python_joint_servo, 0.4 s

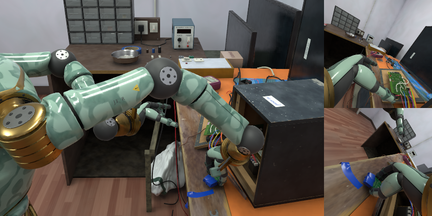R joints 108 13 -34 68 -103 69 40, 450 -290 11, 9 -3 -100, 40 92 1, 21, tips 12 22 104, 18 55 105, 4 55 105. L joints 91 -19 59 84 21 95 23, 470 -114 113, 78 -57 -26, -59 -81 -1, 60, tips 13 11 103, 13 -88 104, 5 -37 66. Torso joints 587. Camera -71 -603 517, 64 62 -47, 70 -72 0
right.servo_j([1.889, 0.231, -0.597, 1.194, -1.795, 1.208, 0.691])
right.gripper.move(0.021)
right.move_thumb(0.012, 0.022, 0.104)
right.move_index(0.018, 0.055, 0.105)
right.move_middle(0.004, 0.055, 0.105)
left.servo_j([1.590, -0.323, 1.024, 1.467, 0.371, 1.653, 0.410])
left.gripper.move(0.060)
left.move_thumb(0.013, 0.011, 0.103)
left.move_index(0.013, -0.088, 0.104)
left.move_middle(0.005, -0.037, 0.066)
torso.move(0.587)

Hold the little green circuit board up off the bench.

right.servo_j([1.903, 0.226, -0.600, 1.213, -1.797, 1.209, 0.686])
right.gripper.move(0.006)
right.move_thumb(0.014, 0.039, 0.100)
right.move_index(0.017, 0.044, 0.101)
right.move_middle(0.004, 0.049, 0.103)
left.servo_j([1.594, -0.319, 1.029, 1.463, 0.377, 1.653, 0.404])
left.gripper.move(0.042)
left.move_thumb(0.013, -0.001, 0.104)
left.move_index(0.013, -0.075, 0.106)
left.move_middle(0.005, -0.036, 0.062)
